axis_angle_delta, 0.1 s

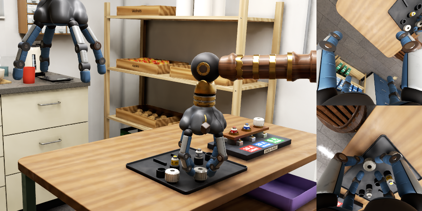R 517 -28 896, 0 0 -100, 100 1 0, 55, tips 0 -37 179, 36 0 179, 0 38 179, -37 0 179. L 684 306 1169, 0 0 -100, 0 -100 0, 195, tips 0 110 179, 110 0 179, 0 -110 179, -110 0 179. Base. Camera -168 723 1283, 74 -64 -21, -64 -76 3

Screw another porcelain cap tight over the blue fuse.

right position: -0.1 0.0 -0.8; rotation: 0.68 -0.66 -0.32 0.1; gripper: 4.8; thumb: 0.0 0.3 0.0; index: -0.5 0.0 0.0; middle: 0.0 -0.3 0.0; ring: 0.3 0.0 0.0
left position: 0.0 0.0 0.0; rotation: 0.76 0.64 0.02 0.1
base: 0.0 0.0 0.0
